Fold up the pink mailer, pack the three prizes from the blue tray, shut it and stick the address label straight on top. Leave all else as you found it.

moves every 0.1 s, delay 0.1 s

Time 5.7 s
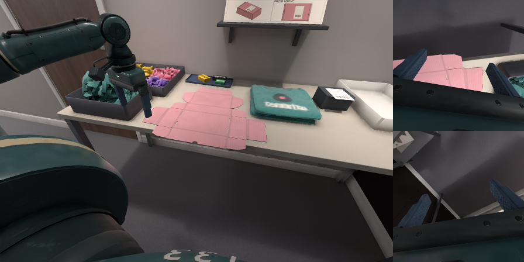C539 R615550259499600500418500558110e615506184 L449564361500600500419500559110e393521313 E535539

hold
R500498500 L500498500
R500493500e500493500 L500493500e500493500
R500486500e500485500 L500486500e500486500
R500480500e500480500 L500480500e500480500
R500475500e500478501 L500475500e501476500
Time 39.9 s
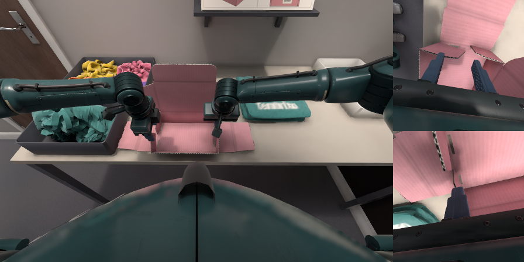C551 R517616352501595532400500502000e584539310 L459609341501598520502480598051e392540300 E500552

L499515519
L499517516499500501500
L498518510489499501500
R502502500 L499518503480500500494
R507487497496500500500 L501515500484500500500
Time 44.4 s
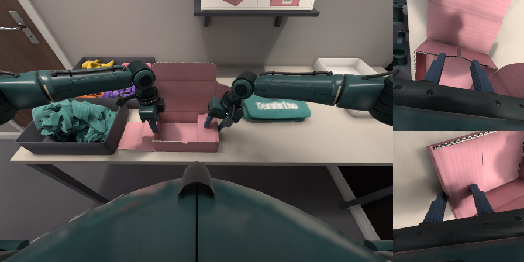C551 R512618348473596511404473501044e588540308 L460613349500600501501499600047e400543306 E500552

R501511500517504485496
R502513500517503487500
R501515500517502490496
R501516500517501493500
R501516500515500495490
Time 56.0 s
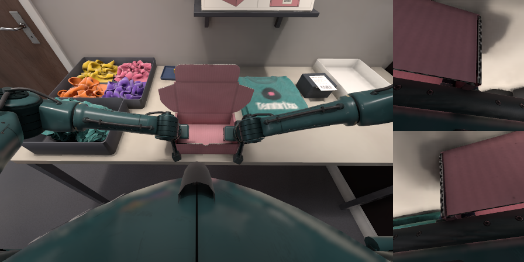C551 R535628346501586551400501501009e596541303 L478627349501586552400501501010e408553308 E500552

L499520503502499501514
hold
hold
hold
L499511502
L499497500
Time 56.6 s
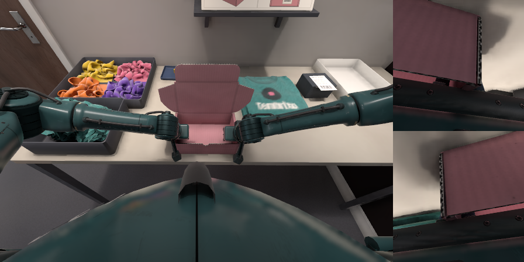C551 R535628346501586551400501501009e596541303 L478627349501586551400501501023e408553308 E500552

L500481495503499501504
L501465489e493484501
R500503502 L500457485497499500500e493475502
R500501502 L500454485485499500500
R505500501 L497455486483500500500
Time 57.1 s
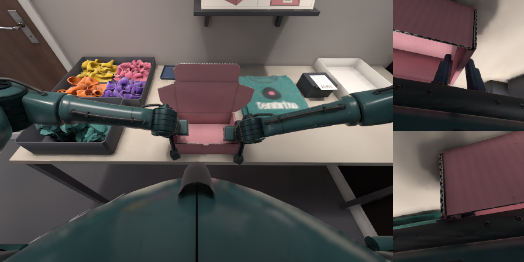C552 R535628345501586552400500501009e597541302 L478612343500588547400500500028e405543308 E500552

R513500501 L490459486490501500500
R525500500e518496487 L483463486497498500500
R536500500e525492481 L479466486499494500500
R544501500e532498472 L474472488499491500504
R550501500e536502464 L467478490499489500500
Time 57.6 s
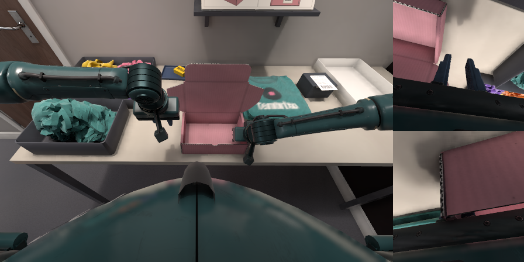C552 R547628345501585553400500501009e608539293 L470591335498593536400500495028e395533302 E500552

R552501499 L462486493499488501510
R553500500e530501460 L459493496499488501500
R553500500501501500500e525498463 L457498497499488501506
R553500500 L456499497500488501500
R546500500 L457500497500488501507e477497472
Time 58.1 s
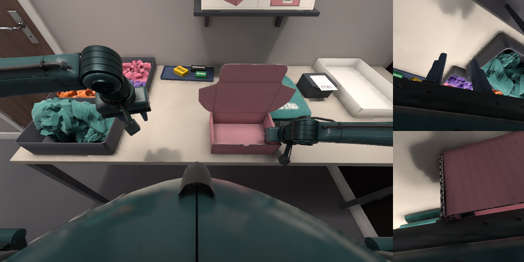C552 R573628345501585553400500501009e621538276 L450586333490594534403499475045e383531292 E500552

R539500500e512500474 L457500498500488501500
R529501500e508502481 L458499498501489501507
R519502500 L457499497501488501500
R510503500501500500515 L457500497501488501506
R504502501501500500500 L457499498501488501500
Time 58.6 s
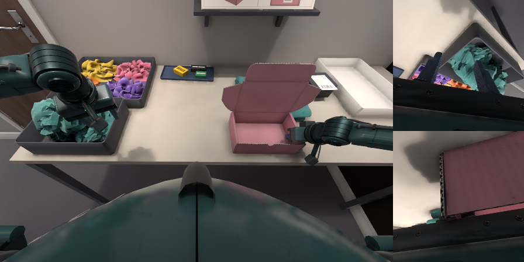C552 R592628344501585553400500501009e627537265 L425585331481593531412498452063e370531273 E500552

R502500500 L458499498501488501507
R500496500 L458499498501488501500
R499484496501500500504 L458499497501489501507
R499469489 L457499497502489501500
R499464486498500500500 L457499497502488502505
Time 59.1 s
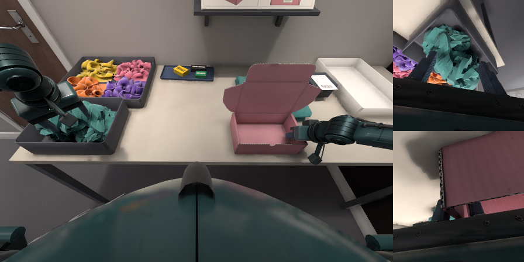C552 R592624344501585553400500501028e627536262 L404584330474592528423498436079e365532261 E500552

R500468488492500500500 L458499498502488502500
R500472492488499500500 L457499498502488502500
R499474493487499500500 L457499498503489502500
R499479494490499500500 L467500498503492501500
R499490497 L484500499501496500500
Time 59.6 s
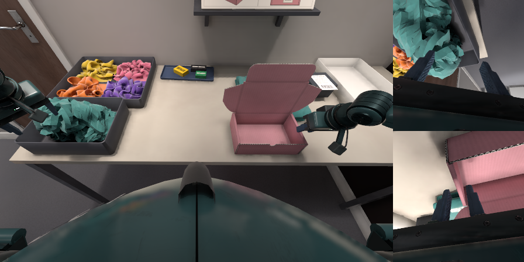C552 R592606337500592539400500501028e630532255 L378584329465590526440500420084e362533248 E500552

R500498499498500500500
hold
L501500500
hold
hold
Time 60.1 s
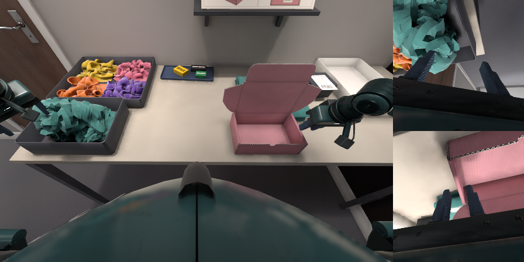C552 R592604337500593536400500500028e630532255 L376584329465590525442500419084e362533247 E500552

L501500500
hold
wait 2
B500500498
B500503492
B501506483
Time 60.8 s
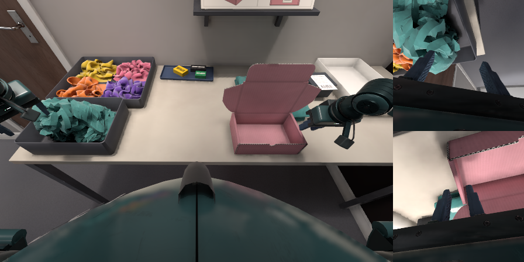C552 R592604337500593536400500500028e629532255 L376584329465590525442500419084e362533248 E500552

R500500500 B502509473
B502512464
B502515455
B503518448
B504520441
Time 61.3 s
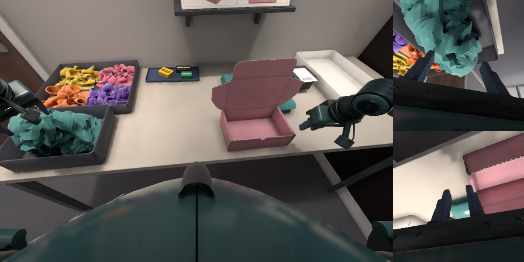C552 R592604337500593536400500500028e630532255 L377584329465590525442500419084e362533248 E500552

B505522435
B505523429
B505525425
B506526423
B506527420
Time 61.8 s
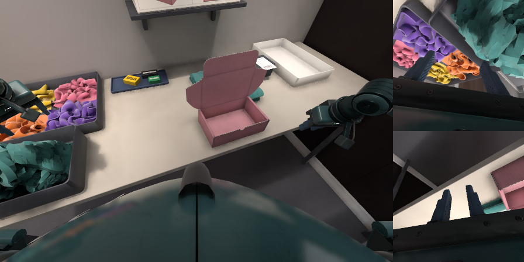C552 R592604337500593536400500500028e630532259 L376584329465590525442500419084e363533244 E500552

B506527418
B506527419
B506527419
B506526422
B505525424
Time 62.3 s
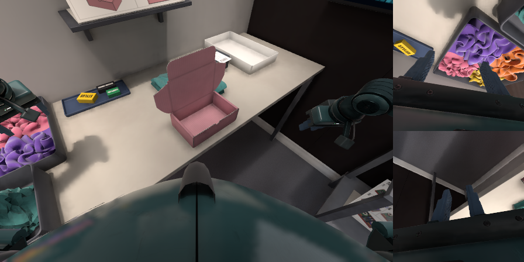C552 R592604337500593536400500500028e630532255 L377584329465590525442500419084e362533248 E500552

B505524429
B504522434
B504520440
B504518447
B503516454
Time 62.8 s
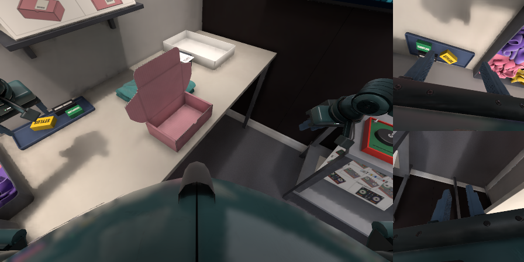C552 R592604337500593536400500500028e630532255 L377584329465590525442500419084e362533248 E500552

B502513461
B502510470
B501507479
B500504488
hold
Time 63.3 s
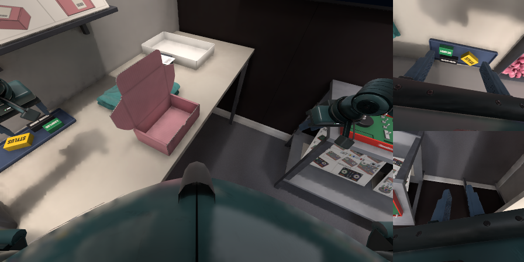C552 R592604337500593536400500500028e630532255 L377584329465590525442500419084e362533247 E500552

hold
hold
hold
hold
L490517512499500500500
L480534524498499499500
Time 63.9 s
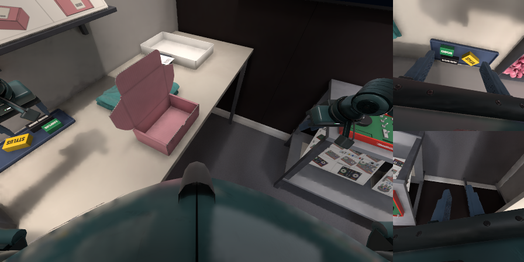C552 R592604337500593536400500500028e630532255 L376584330465590525442500419084e362533249 E500552

L476541529
L476540529500499500500
L477538529502500501500
L477537528502500501500
L477532526
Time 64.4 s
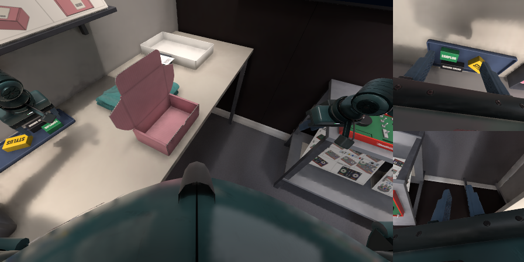C552 R592604337500593536400500500028e630532255 L364606345465590524443500418084e366537263 E500552

L480525522501500501500
L488514513
hold
hold
hold
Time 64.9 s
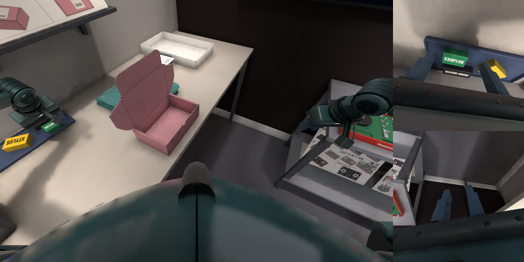C552 R592604337500593536400500500028e630532255 L357615353464590525443500418084e368540268 E500552

hold
hold
L499500500
hold
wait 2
L491508507500501500500
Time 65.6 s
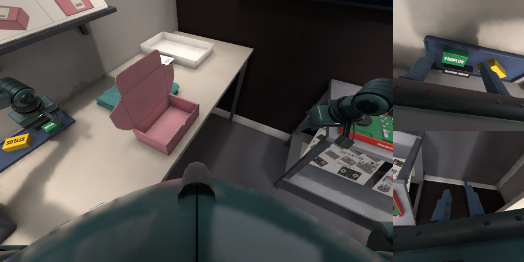C552 R592604337500593536400500500028e630532255 L357615353464590525443500418084e368540268 E500552

L483516514
L481520517500501500500e510507518
L482519516e511508518
L485514512e510506515
L490511507501500500460e507505510
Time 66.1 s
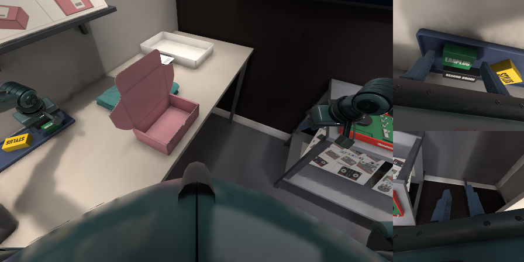C552 R592604337500593536400500500028e630532255 L348623360464590525442500419084e372543276 E500552

L495506504501500500460e504503505
L498504501500500500460e502502502
L500501501500500500460e500503499
L500500500500500500460e499502499
L500500500500500500490e500499500
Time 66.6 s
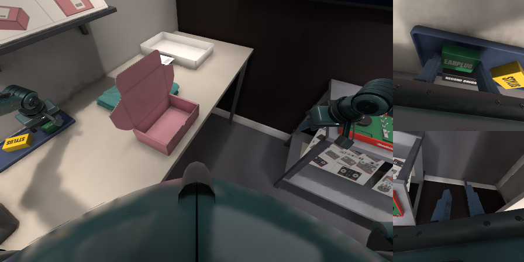C552 R592604337500593536400500500028e630532255 L346626361465590525442500418059e374545279 E500552

L500500500500500500490
L501500500500500500490
hold
hold
hold
L503492497500500501500
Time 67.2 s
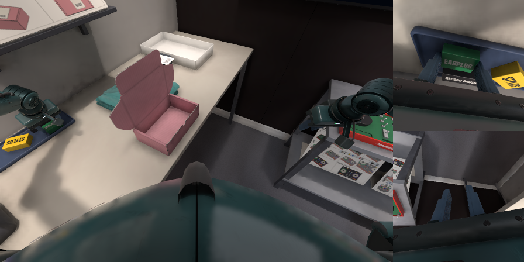C552 R592604337500593536400500500028e630532255 L346626361465590525442500418058e374545279 E500552

L507483491
L516477481500500502500
L525474473499500504500
L530476468498499504500
L534479466497499502500
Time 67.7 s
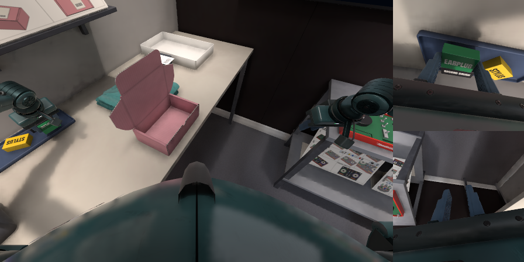C552 R592604337500593536400500500028e630532255 L355615352460588525442497419058e367539267 E500552

L536482467497499501500
L537483468496499500500
L538484469496499499500
L540485470495500497500
L542485471495499496500
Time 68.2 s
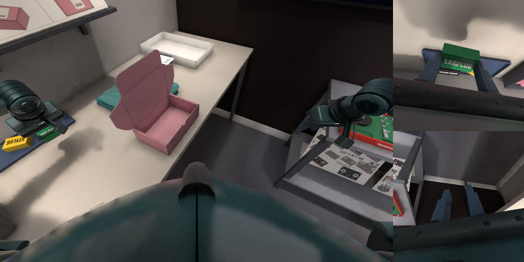C552 R592604337500593536400500500028e630532255 L372606336459589521443493418058e364536259 E500552

L544485472495499496500
L544485475495499495500
L545485478495499494500
L548485480494500493500e503494516
L550486482494500493500
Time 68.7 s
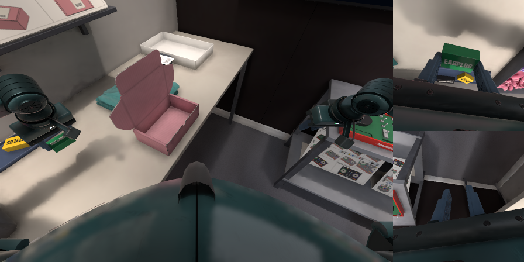C552 R592604337500593536400500500028e630532255 L398597320467594512443491418058e365534260 E500552

L551486486495499493500
L552487490495499492500
L553489495495499492500
L553491500496499492500
L552493507497499493500e523497541
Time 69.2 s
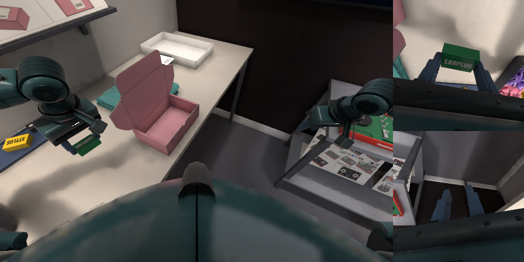C552 R592604337500593536400500500028e630532255 L425590314480598504443491418058e372534277 E500552

L552495513498498494500e528497542
L549498519499498496500e532499541
L547502524500499497500e534503538
L543506529502498499500e536502535
L539509533503498501500
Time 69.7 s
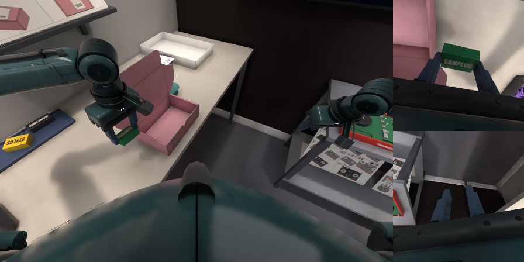C552 R592604337500593536400500500028e630532255 L449589322487599500445493417058e386533295 E500552

L534511536504498502500
L531514539505498503500
L526517541506498505500
L523520542506499507500
L520523542507499508500
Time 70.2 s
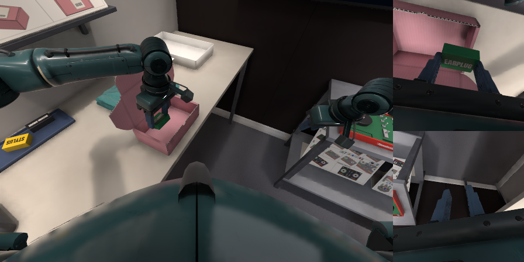C552 R592604337500593536400500500028e630532255 L469596343481598507449496414058e413537312 E500552

L517525542508498508500e544509512
L514528542508498509500e546510509
L511530541508499509500e547514506
L507533535507500508500e542518502
L504533528505500506500e535519498
